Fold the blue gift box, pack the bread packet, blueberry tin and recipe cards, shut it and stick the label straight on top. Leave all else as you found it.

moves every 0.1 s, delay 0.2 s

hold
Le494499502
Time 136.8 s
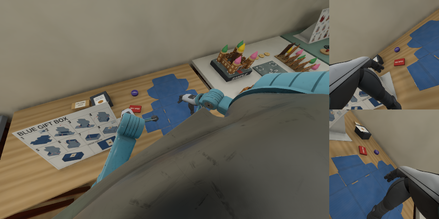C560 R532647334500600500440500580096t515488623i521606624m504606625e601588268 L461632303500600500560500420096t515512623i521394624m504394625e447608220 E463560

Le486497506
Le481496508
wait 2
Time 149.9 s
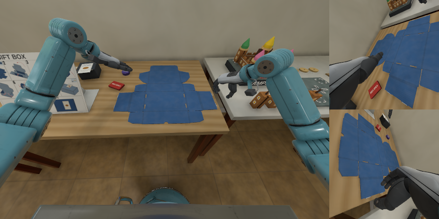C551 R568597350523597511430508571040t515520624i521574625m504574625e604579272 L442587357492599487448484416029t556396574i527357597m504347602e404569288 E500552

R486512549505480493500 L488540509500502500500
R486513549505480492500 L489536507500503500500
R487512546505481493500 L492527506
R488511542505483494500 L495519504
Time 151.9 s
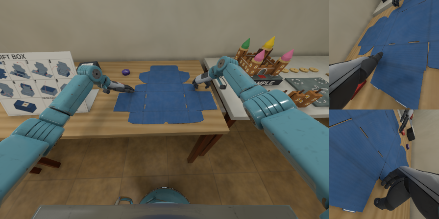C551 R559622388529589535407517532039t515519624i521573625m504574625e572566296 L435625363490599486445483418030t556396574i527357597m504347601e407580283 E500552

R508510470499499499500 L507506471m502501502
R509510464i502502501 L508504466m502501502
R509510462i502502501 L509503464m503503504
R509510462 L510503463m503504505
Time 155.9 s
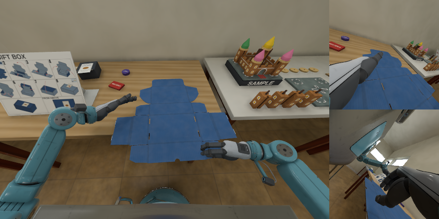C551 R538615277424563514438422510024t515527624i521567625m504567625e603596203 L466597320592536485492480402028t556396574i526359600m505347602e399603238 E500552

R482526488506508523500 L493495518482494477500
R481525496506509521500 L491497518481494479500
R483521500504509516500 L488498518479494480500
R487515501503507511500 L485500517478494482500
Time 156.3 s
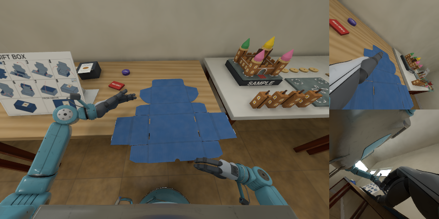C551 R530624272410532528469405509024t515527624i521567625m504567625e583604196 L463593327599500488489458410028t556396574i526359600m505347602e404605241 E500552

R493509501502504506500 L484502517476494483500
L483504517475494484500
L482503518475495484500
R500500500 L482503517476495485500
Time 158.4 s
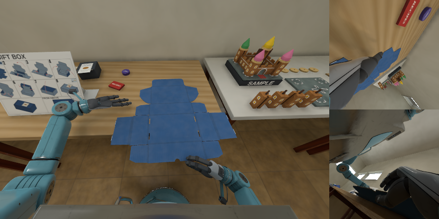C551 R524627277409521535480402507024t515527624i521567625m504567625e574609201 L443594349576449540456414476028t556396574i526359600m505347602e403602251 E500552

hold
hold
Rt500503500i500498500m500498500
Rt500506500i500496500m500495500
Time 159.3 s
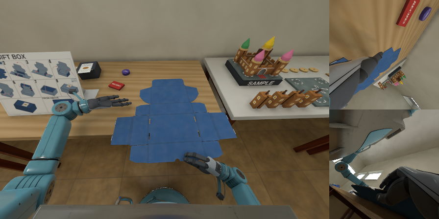C551 R523627279409521535480402507013t515533624i521562625m504561625e574610202 L443594349576449540456414476028t556396574i526359600m505347602e403602251 E500552

Rt500504500i500496500m500495500
Rt500504500i500496500m500498500
Rt500504500i500495500m500501500
R499500500i500495500
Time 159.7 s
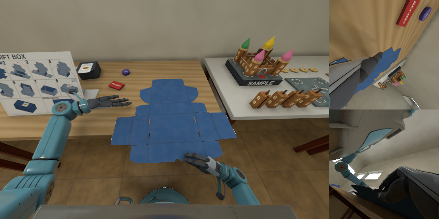C551 R523627279409521535480402507004t516538624i521557625m504556626e574610202 L443594350576449540456414476028t556396574i526359600m505347602e403602251 E500552

R498500500t500501500i500498500m500499500
R496500501t500510496i499494497m500495498
R495500501t502520492i499488495m500492497e502501502
R495500501t503527487i499484492m500491495e505501502
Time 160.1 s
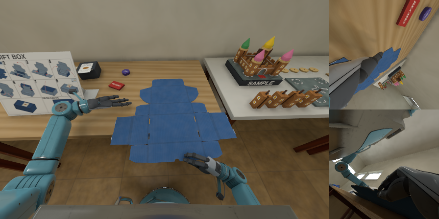C551 R522627279409521535480402507002t516539625i521555626m504556626e573610202 L443594349576449540456414476028t556396574i526359600m505347602e403602251 E500552

Rt503525488m501492496e504500501
Rt503525488
L499500500
Rm500493497
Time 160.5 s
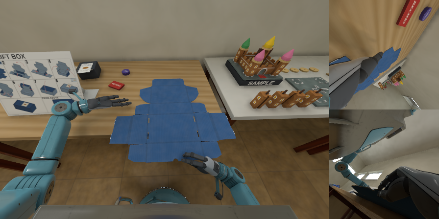C551 R521626280409521535480402507000t516541624i525553625m504554624e575609202 L443593349576449540456414476028t556396574i526359600m505347602e403602251 E500552

hold
R500502500501500500500
R500504501503500500500
R500507501506500500500
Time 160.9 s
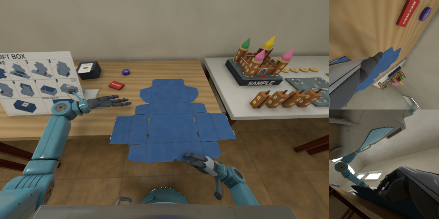C551 R521627280409521535480402507000t516541624i525553625m504554625e575610202 L442593349576449540456414476028t556396574i526359600m505347602e403602251 E500552

R500510501509500500500
R500512502510500500500
R500513502511500500500 L500501501
R499513502511499500500 L500504502500502499500
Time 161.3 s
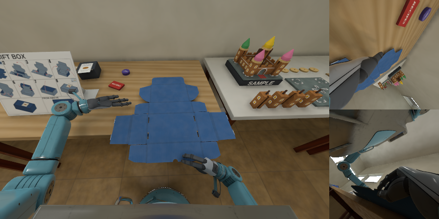C551 R521630280409516537481402496000t516541624i525553625m504554625e573611207 L442593349576449540456414476028t556396574i526359600m505347602e403602251 E500552

R499513501511499500500 L502507503500503498500
R500511501510500500500t503526488i495485493 L508509505501505497500
R500509501507500500500 L518510506502508497500
R500506501504500500500 L527508506502510496500
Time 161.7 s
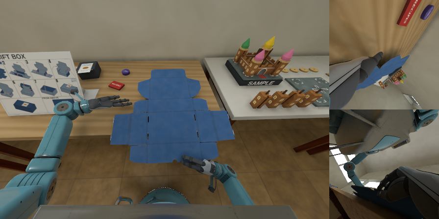C551 R521635281408509539482404480000t516541624i525553625m504554625e571613214 L444596351577447537452415477028t556396574i526359600m505347602e405602254 E500552

L532507505502511496500
Ri494484492 L533506506501511496500
R500500500500500499500 L531505506501511496500
L529504507501511497500
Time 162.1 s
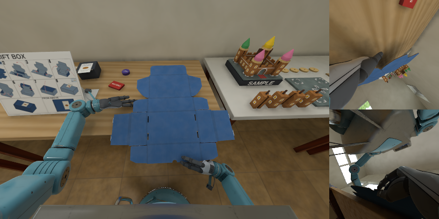C551 R521636281408507540482404477000t517541624i526552625m504554625e570614216 L454599352578442525445418482028t556396574i526359600m505347602e410601261 E500552

Rt505526488i501486494 L527503507501511498500
L523502507500509499500
L517501505500507499500
L510501503500504500500
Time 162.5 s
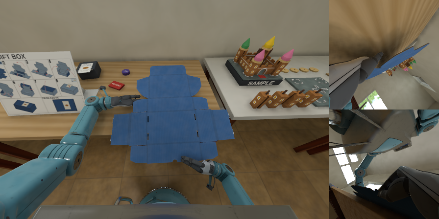C551 R521636281409508540481405477000t515541624i518553625m504554625e571613216 L467600354578438511439421491028t556396574i526359600m505347602e420595275 E500552

L505500501500502500500
hold
L500500500
hold
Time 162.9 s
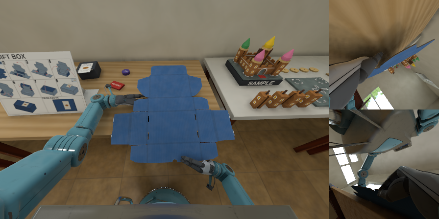C551 R521636281409508540481405477000t516541624i518554625m504555625e571613216 L470600355578438508438421494028t556396574i526359600m505347602e422593278 E500552

hold
R500499500498500500500t504525488
R500497500496500500500
R500494499494500499500
R500492499493500499500
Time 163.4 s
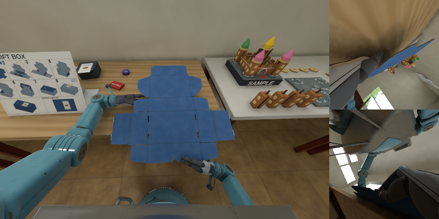C551 R521636281408509539482404478000t515541624i518554625m504555625e571613215 L470600355578438508438421493028t556396574i526359600m505347602e422593278 E500552

R500491499492500500500
R500491499492500500500
R500492498493500500500
R500495499495500500500t502519492i501488495m500494497
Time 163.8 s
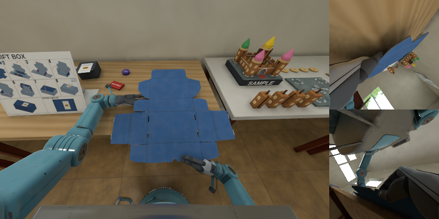C551 R521632280408514538481402489000t515541624i518554625m504554625e572612209 L470600355578438508438421493028t556396574i526359600m505347602e422593278 E500552

R500498500t501507498i501496499m500498499
R500499500t500499500i500501500m500501500
Rt500499500
Rt500499500i499502500m500502500
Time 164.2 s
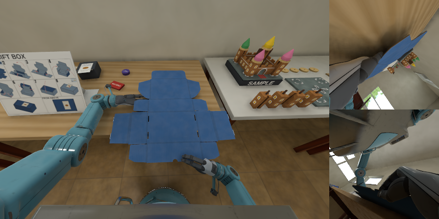C551 R521631280408515537481402493000t515540624i519554625m504555625e572612208 L470600355578438508438422493028t556396574i526359600m505347602e422593278 E500552

Rt500499500i499502500m500503500
Rt501494500i500506500m500506500
Rt500489500i501511500m500510500
Ri502509500m500508500
Ri502505500
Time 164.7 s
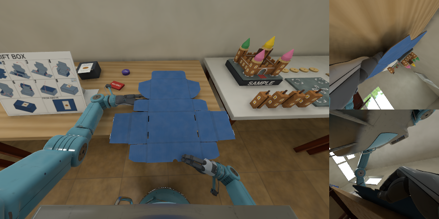C551 R521631280408515537481402493008t515536625i518559625m504560625e572612207 L470600355578438508438421493028t556396574i526359600m505347602e422593278 E500552

hold
Ri501500501 Lt500500501
R501500500
R504498497498500500500i501500500e507498495
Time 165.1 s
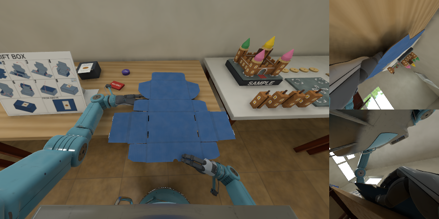C551 R521631280408515537481402493023t515528625i520566625m504566625e572612207 L470600355578438508438421494028t556396574i526359600m505347602e422593278 E500552

R510496494496501500500
R517492489494501499500
R521489486492501498500
R519484487491500495500
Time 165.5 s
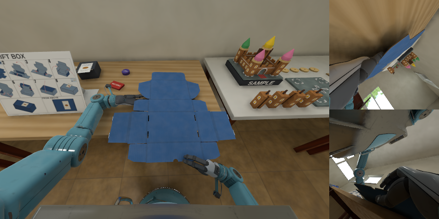C551 R525629277409518537480402499024t515527625i521566625m504566625e575610203 L470600355578438508438421494029t556396574i526359600m505347602e422593278 E500552

R515478492491499490500
R506473499493498484500
R498471507494497479500 Lt499500500
R489474518496498476500e538486510
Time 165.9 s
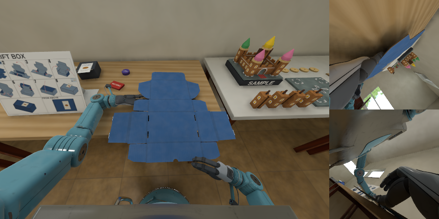C551 R531621274412535533466406510024t515527625i521566625m504566625e585603194 L470600355578438508438422493029t556396574i526359600m505347602e422593278 E500552

R483478526498499475500e539491527 Lt499500500
R478482533500500475500e536496544
R477484537501501475500e530498559 Lt498499500
R479488540502501475500e518502567
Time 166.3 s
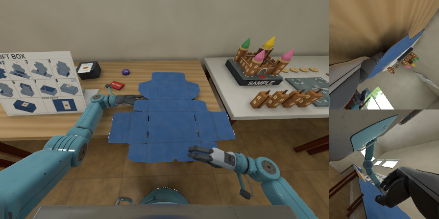C551 R525613283430565529435425513024t515527625i521566625m504566625e601599204 L470600355578438508438422493029t556397574i526359600m505347602e422593278 E500552

R482494543502501476500e502507569 Lt501500500
R487500546502502477500e488509567 Lt502501500
R490505548502502478500e480507563
R492507549503501478500e476503561 Lt501501500
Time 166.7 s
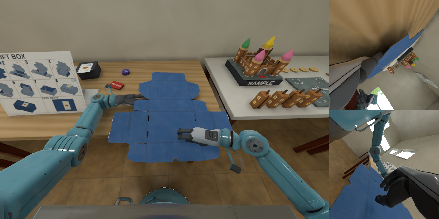C551 R519611298453583531416447513024t515527625i521566625m504566625e605600224 L470600355578438508438422493028t555396574i526359600m505347602e422593278 E500552

R492507548503501478500e474499557
R493508541502501481500 Lt499500500
R495509531502501485500 Lt500501500
R497511518501500491500 Lt498499500
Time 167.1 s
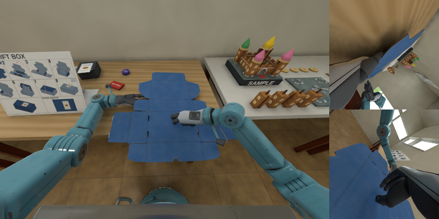C551 R517615320484592535403478513024t515527625i521566625m504566625e593601255 L470600355578438508438422494029t556397574i526359600m505347602e422593278 E500552

R499513508501500496500 Lt500499500
R500514502 Lt501500500
R500514500
R500515500 Lt500500501
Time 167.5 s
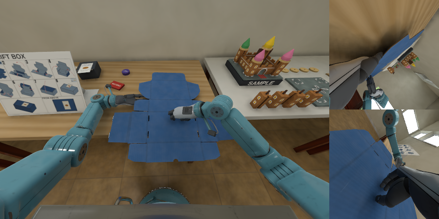C551 R516619325492593536402487513023t515528624i521566625m504566625e590600259 L470600355578438508438421493028t556396574i526359600m505347602e422593278 E500552

R500516500t501499500 Lt499500501
R500516500 Lt501500501
R500515500t503498500 Lt500500501i500498497
Rt505498501
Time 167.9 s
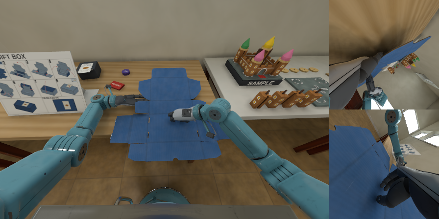C551 R516622326493593537402487514022t512529623i521566625m504566625e590601258 L470601355578438508439421493029t555396574i527358599m505346601e422593279 E500552

R500514501t506497502 Li500498496
Rt507497502 Lt501501500i500498496m499500501
Li500498496
Rt508496502 Lt500500501i500499496
Rt509496502 Lm499503503
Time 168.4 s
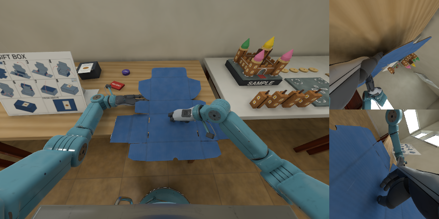C551 R516622326493593537402487514022t512529623i521566625m504566625e590601258 L470600355578438508439421493030t555396574i527357598m505345600e422593279 E500552

R500515501t509496503 Li500499497m499504504
Rt510495503 Li500499500m498503503
Li500502504
Rt510495502 Li500501502
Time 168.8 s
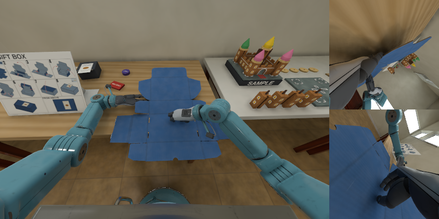C551 R516622326493592538402487514022t513529624i521566625m504566625e590601258 L470600355578438508439421493030t555396574i527356594m505346601e422593279 E500552

Rt511494502 Li500501501
Lm499502502
hold
Rt511494501 L501500502
L501500503500501500500m499502502
R501516499t512493501 L501498504500502500500
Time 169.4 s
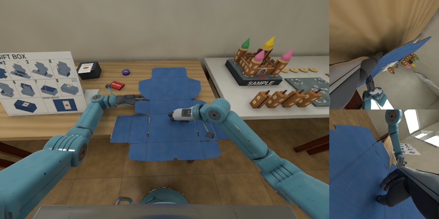C551 R516622326493592538402487514023t514529625i521566625m504566625e590601258 L470600355578438508439421493029t555396574i527357597m504347601e422593279 E500552

L501496504500503499500t501501501m499502503
L500492502500504497500m499503503
Rt513493501 L500488499501504496500m499503504
L500486495502504496500
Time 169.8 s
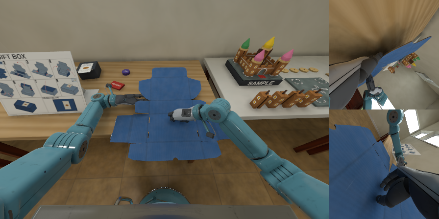C551 R516622326493592538402487514023t514528624i521566625m504566625e590601258 L470600356578438506438422495029t554396574i527357597m504346601e422591281 E500552

L499485492505504497500m500504505
L500486487508504497500t501500500
Rt513493502 L500486483510503498500t500499499m500507508
L501489478515502499500
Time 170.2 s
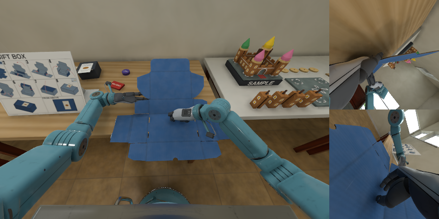C551 R516622326493592538402487513023t514528624i521566625m504566625e590601258 L469595353576435499435424495032t556397575i527357597m504343598e422590281 E500552

Rt514492502 L502491473520502500500t501500499m499507508
L503494469524502501500t501500500m499507508
L503496466526502501500t499500500m498507508
L504499465527501502500m498507509
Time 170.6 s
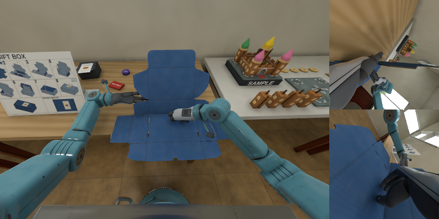C551 R516622326493592538402487513023t515528624i521566625m504566625e590601258 L469590342576438479435428478031t556396574i527357597m505345599e419598272 E500552

L504502465526501502500t501500500m498508509
L504505467524501503500t499500500
L503507472520501503500t499500500m498508508
Rt514491501 L502506484513501501500m497505505
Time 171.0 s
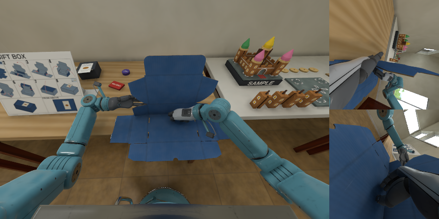C551 R516622326493592538402487513023t515528624i521566625m504566625e590601258 L470590327578453457437439452029t557396574i527357597m505348604e417604261 E500552

L502505496507501500500m497504504
L502505508502500500500
Rt514491502 L501505516499498500500
Rt514491502 L501506521498498499500
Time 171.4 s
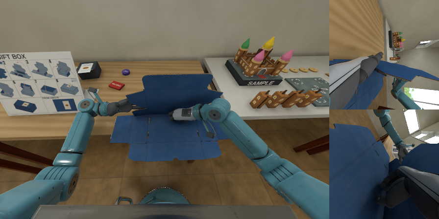C551 R516622326493592538402487513023t515528624i521566625m504566625e590601258 L471592321579464450438448441028t555396574i527357597m505350606e417605259 E500552

L501508522499498499500
Rt514490502 L502512521499498500500m497500500
L501515519498497500500m498499499
L498517517499496501500m499498498
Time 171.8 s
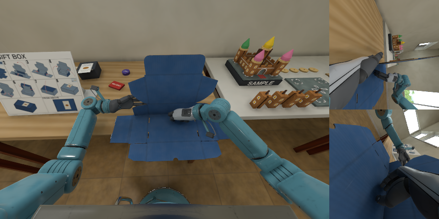C551 R516622326493592538402487513023t515528624i521566625m504566625e590601258 L471594329580463452440449439027t555396574i527357597m504353608e419602265 E500552

L493517513501495502500m501495494
L481514504504492505500m502495494
L467507495509488508500t502501500
L457503484513486512500t500500501
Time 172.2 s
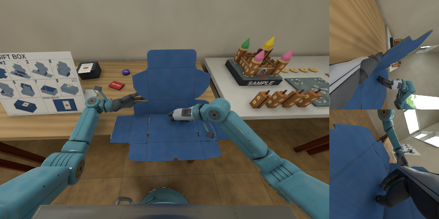C551 R516622326493592538402487513023t515528624i521566625m504566625e590601258 L470599334582464456443449436028t555396574i527357597m502350606e420601267 E500552

L456502475516485514500
L467501463519487515500t499499500
L482500451521489515500
L494500443523491516500
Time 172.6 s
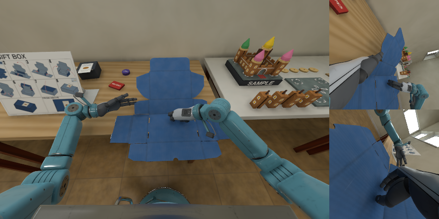C551 R516622326493592538402487513024t515528624i521566625m504566625e590601258 L453602327595489470468457416030t556396575i527357597m504347602e407606245 E500552

Rt513489501 L501500442523493516500t501500500
Rt513489502 L503500452518495513500
L502500467512497508500t499500500
L501501484507499504500t497499500
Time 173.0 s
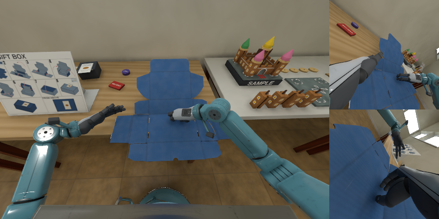C551 R516622326493592538402487513024t515528624i521566625m504566625e590601258 L450603304597519484488482402030t557396574i527357597m504347602e407607216 E500552

Rt512490502 Lt496499500
L501501501t496499500
Lt501500500
hold
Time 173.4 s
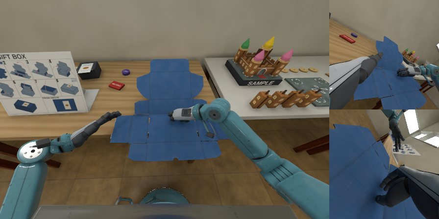C551 R516622326493592538402487513024t515528625i521566625m504566625e590601258 L450603298596526489491490401029t554395574i527357597m504347602e408606210 E500552

hold
Rt511490501
L500502503
hold
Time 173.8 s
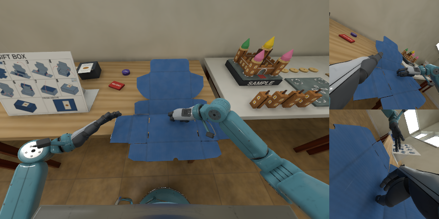C551 R516622326493592538402487513024t515528625i521566625m504566625e590601258 L450603298596525488490490401029t555396574i527357597m504347602e408606210 E500552

L501501502
hold
hold
hold
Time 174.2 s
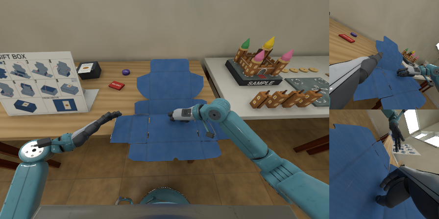C551 R516622326493592538402487513024t515527624i521566625m504566625e590601258 L450604298596525488490490401029t555396574i527357597m504347602e408606210 E500552

Rt510490502 Lt503502501i499501502m500500501
Lt517517510i498509511m500506507
Lt522544528i496522520m500522517
Lt504573543i495530523m500531520
Rt510491502 Lt463591542i496528518m500539516
Lt442579525i498519509
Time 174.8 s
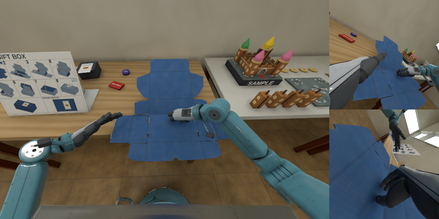C551 R516622326493592538402487513024t514527624i521566625m504566625e590601258 L451604298596525488490490401040t575420590i524370611m504360614e408606210 E500552

Lt451549507m500516503
Lt477523497
Lt491509497
L501501500502500501500t495502499i500498499m500503500
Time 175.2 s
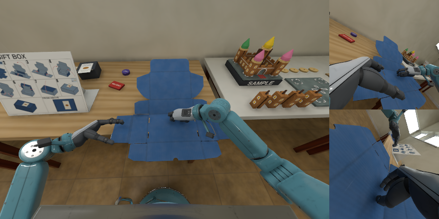C551 R516622326493592538402487513024t514528624i521566625m504566625e590601258 L451604298596525488490490401096t522507625i521397625m504393625e408606210 E500552

L503500498507501502500
L506500494514503505500m500502500
L510500490522505508500
L512500488527506510500
